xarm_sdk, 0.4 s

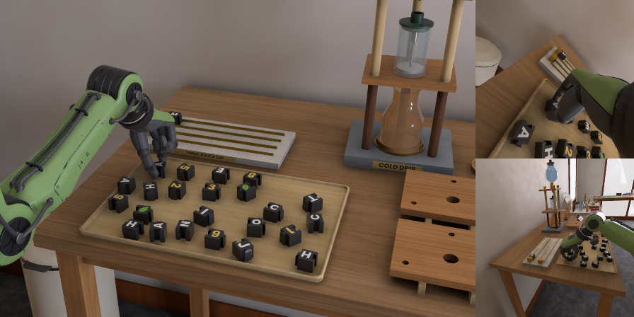R 547 -150 23, 5 -16 -99, 97 26 0, 15, tips 15 25 124, 15 67 126, 6 44 69, -10 41 61. Base. Camera -246 -778 596, 76 44 -49, 50 -87 0
arm.set_servo_cartesian([546.7, -150.4, 23.3, 179.8, 9.6, 104.9])
arm.set_gripper_position(131)
arm.move_thumb(14.6, 25.4, 124.4)
arm.move_index(14.7, 66.7, 125.6)
arm.move_middle(6.3, 43.6, 69.3)
arm.move_ring(-10.4, 40.7, 61.1)
base.move(0.0, 0.0, 0.0)

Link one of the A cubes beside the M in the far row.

arm.set_servo_cartesian([546.9, -152.1, 21.5, 179.6, -10.5, 75.3])
arm.set_gripper_position(3)
arm.move_thumb(14.9, 30.8, 123.5)
arm.move_index(15.2, 61.1, 124.5)
arm.move_middle(6.3, 43.6, 67.7)
arm.move_ring(-10.4, 41.5, 60.4)
base.move(-0.1, 0.0, 0.0)
